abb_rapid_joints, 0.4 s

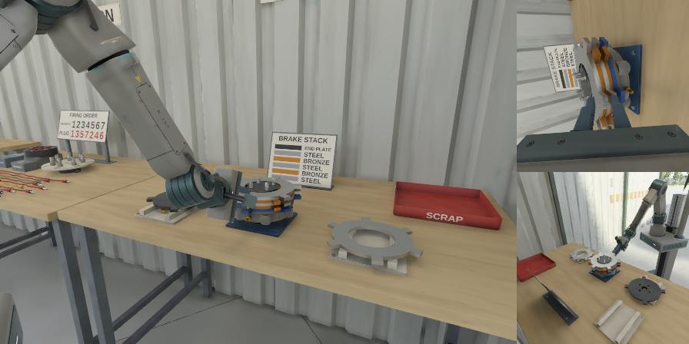R joints -44 41 -25 121 -16 -47 114, 626 269 109, 78 46 -42, -37 -20 -91, 24. Torso joints 511. Base. Camera 260 -328 370, 55 79 -27, 82 -57 -2
MoveAbsJ [-43.8,41.2,-24.8,120.6,-15.8,-47.3,113.9], vmax, fine, tool0;
g_MoveTo 24.2;
Set_torso [511.0];
Set_base [0.0,0.0,0.0];

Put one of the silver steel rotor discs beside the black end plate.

MoveAbsJ [-43.7,41.2,-24.8,120.5,-14.6,-49.6,113.1], vmax, fine, tool0;
g_MoveTo 20.7;
Set_base [0.1,0.0,0.0];
